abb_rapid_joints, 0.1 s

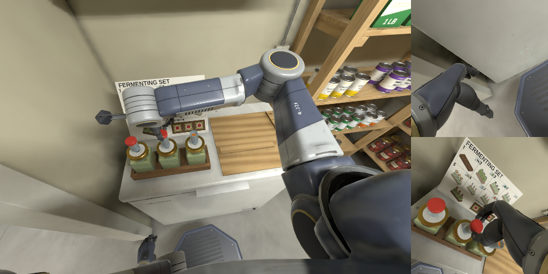R joints 5 101 -91 95 64 -92 95, 466 51 1085, -1 0 -100, 100 -9 -1, 32, tips 16 23 124, 23 71 126, 6 70 125, -10 43 56, -22 42 51. L joints 87 -21 7 52 56 -50 -139, 171 237 521, 0 0 -100, -100 1 0, 96, tips 15 12 123, 21 -106 124, 4 -106 125, -13 -107 122, -28 -104 102. Torso joints 627. Base. Head -14 52. Camera 106 -19 1482, 60 -15 -79, -25 -97 0
T_ROB_R: MoveAbsJ [4.6,101.0,-90.6,95.1,64.4,-92.0,95.5], vmax, fine, tool0;
T_ROB_R: g_MoveTo 32.0;
T_ROB_R: Set_thumb [15.9,23.3,124.1];
T_ROB_R: Set_index [23.4,70.6,125.6];
T_ROB_R: Set_middle [5.9,70.1,125.4];
T_ROB_R: Set_ring [-10.0,43.2,55.6];
T_ROB_R: Set_little [-21.9,41.6,50.9];
T_ROB_L: MoveAbsJ [86.8,-21.3,6.6,51.8,56.5,-49.7,-138.6], vmax, fine, tool0;
T_ROB_L: g_MoveTo 96.0;
T_ROB_L: Set_thumb [15.1,12.0,123.1];
T_ROB_L: Set_index [21.1,-105.7,124.2];
T_ROB_L: Set_middle [4.0,-106.2,125.3];
T_ROB_L: Set_ring [-12.5,-106.9,121.5];
T_ROB_L: Set_little [-28.1,-104.4,102.2];
Set_torso [627.5];
Set_base [0.0,0.0,0.0];
Set_head [-14.3,51.6];

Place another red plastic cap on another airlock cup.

T_ROB_R: MoveAbsJ [3.6,101.4,-91.7,95.9,63.0,-92.9,97.0], vmax, fine, tool0;
T_ROB_R: g_MoveTo 16.9;
T_ROB_R: Set_thumb [16.9,35.7,121.2];
T_ROB_R: Set_index [22.4,62.7,123.8];
T_ROB_R: Set_middle [6.0,66.2,124.2];
T_ROB_R: Set_ring [-10.1,43.5,55.4];
T_ROB_R: Set_little [-21.5,41.5,50.9];
Set_base [0.0,-0.1,0.0];
Set_head [-14.2,51.6];
